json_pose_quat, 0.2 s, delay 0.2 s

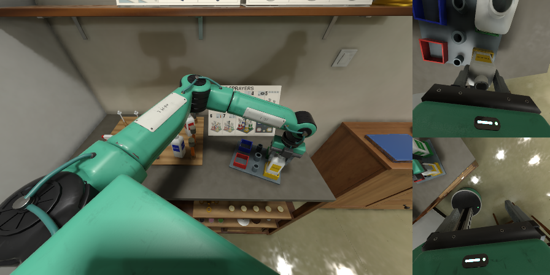R 451 -367 1293, 0 0 -100, 0 -100 0, 110. L 588 -68 978, 0 1 -100, 11 -99 -1, 53. Base. Head 29 46. Camera 125 37 1488, 61 34 -72, 49 -87 0
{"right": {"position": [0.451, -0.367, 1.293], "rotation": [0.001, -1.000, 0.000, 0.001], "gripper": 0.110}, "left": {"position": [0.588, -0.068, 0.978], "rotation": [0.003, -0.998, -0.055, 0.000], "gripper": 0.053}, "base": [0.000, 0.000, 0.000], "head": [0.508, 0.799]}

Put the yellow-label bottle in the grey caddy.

{"right": {"position": [0.452, -0.367, 1.293]}, "left": {"position": [0.589, -0.069, 0.977], "rotation": [0.004, -0.998, -0.055, 0.000], "gripper": 0.077}}
